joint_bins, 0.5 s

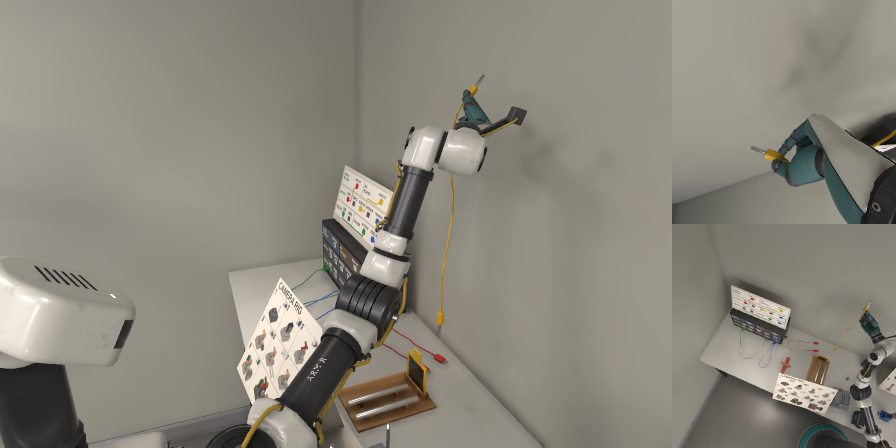R joints 106 48 59 14 -59 129, 438 -735 760, 76 -13 63, 29 -80 -52, 1, tips 18 36 124, 16 58 125, 7 45 63, -10 43 56, -22 41 51. Torso joints 317. Base. Camera -386 -184 824, 90 -28 -33, -30 -95 -2

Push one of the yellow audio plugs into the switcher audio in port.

151 120 118 129 152 135 0 127 119 132 126 136 132 128 128 128 128 128 128 128 128 128 128 128 128 128
